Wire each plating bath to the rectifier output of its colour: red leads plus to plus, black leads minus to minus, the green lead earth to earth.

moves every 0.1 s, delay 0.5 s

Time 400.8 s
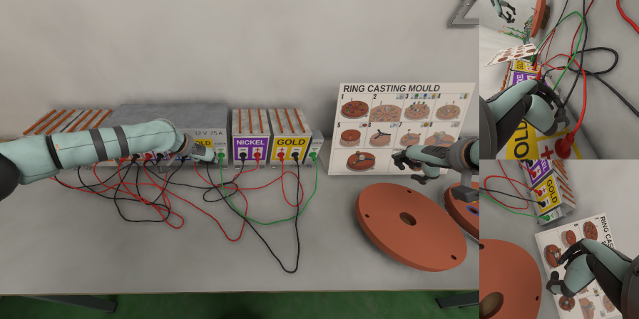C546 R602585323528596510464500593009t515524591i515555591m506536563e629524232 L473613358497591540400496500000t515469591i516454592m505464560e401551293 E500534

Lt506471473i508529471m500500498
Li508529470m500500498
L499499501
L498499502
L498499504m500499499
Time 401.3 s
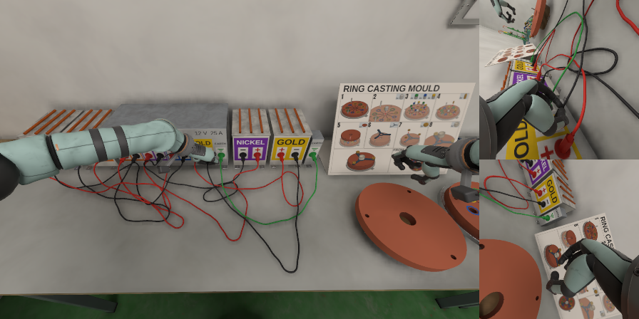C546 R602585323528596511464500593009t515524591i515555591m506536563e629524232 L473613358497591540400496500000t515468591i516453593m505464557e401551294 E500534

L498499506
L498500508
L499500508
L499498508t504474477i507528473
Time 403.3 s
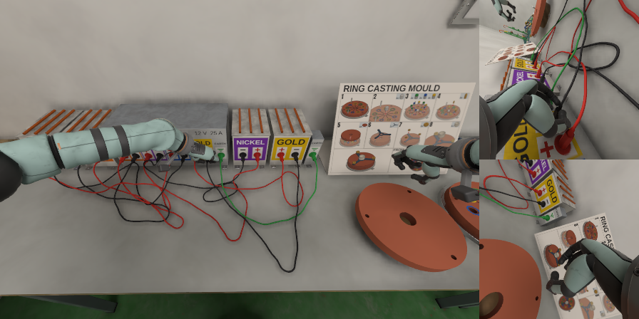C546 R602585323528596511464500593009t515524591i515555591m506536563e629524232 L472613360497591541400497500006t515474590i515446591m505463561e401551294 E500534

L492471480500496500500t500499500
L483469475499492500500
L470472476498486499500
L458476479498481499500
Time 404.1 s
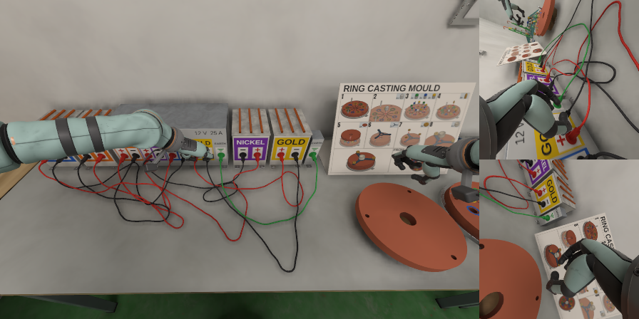C546 R602585323527596511464500593009t515524591i515555591m506536563e628523232 L467601351493591540400497491009t514476591i515446592m505464562e394542289 E500534

L450486480498477499500
L449488481498477498500
L449490481498477498500
L449492481498477498500
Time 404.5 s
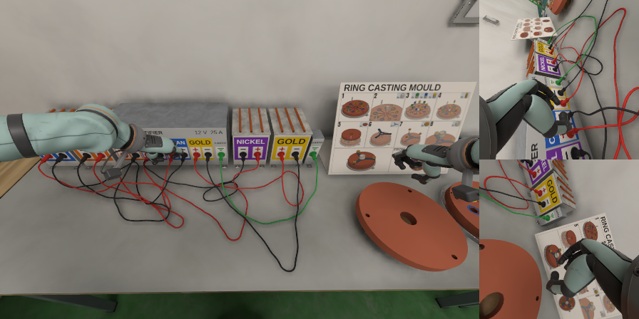C546 R602585323528596511464500593009t515524591i515555591m506536563e629524232 L446592343484593533409499459008t514476591i515446592m505464562e381531273 E500534

L451494481499477498500
L453496482499478499500
L462497486499483499500
L474497490499488499500
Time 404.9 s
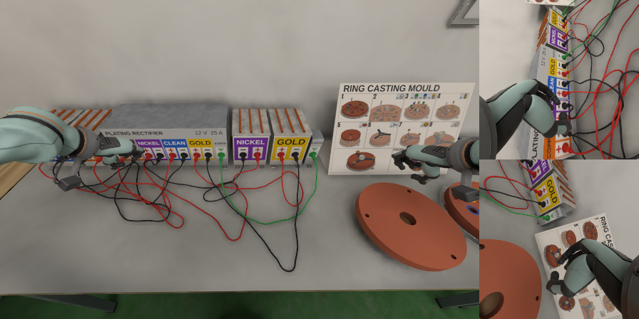C546 R602585323528596511464500593009t515524591i515555591m506536563e629524232 L423587334477594524428500430008t514476591i515446592m505464562e372527255 E500534

L487498495499493500500
hold
L500499499
hold
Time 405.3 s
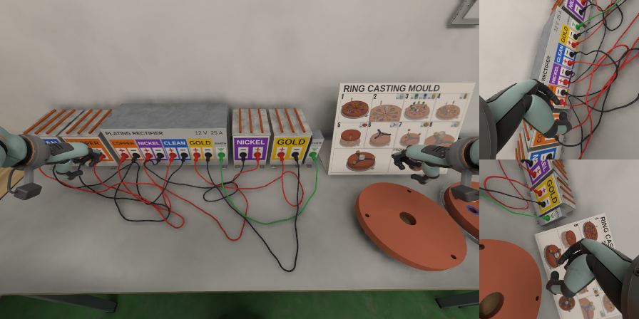C546 R602585323528596511464500593009t515524591i515555591m506536563e629524232 L402585327473595514455501410008t514476591i515446592m505464562e368526239 E500534

hold
hold
hold
hold
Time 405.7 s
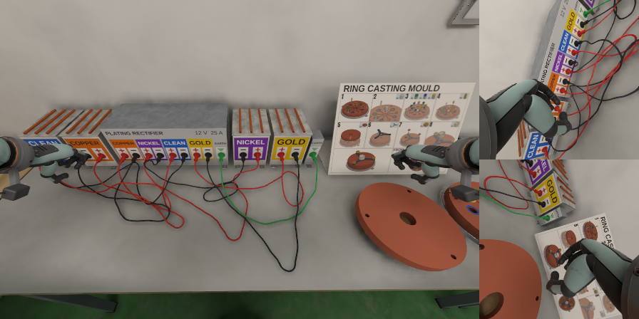C546 R602585323528596510464500593009t515524591i515555591m506536563e629524232 L397585325473596511463500407008t514476591i515446592m505464562e368526234 E500534

hold
hold
hold
hold
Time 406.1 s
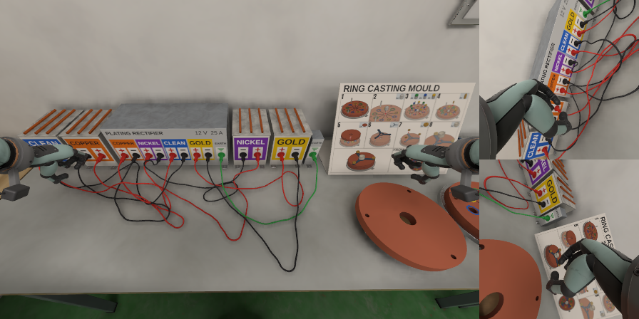C546 R602585323528596511464500593009t515524591i515555591m506536563e629524232 L397585325472596511463500407008t514476591i515446592m505464562e368526234 E500534

hold
hold
hold
hold
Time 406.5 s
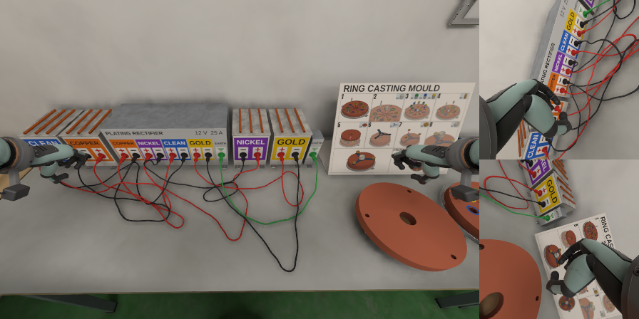C546 R602585323528596510464500593009t515524591i515555591m506536563e629524232 L397585325472596511463500407008t514476591i515446592m505464562e368526234 E500534

done
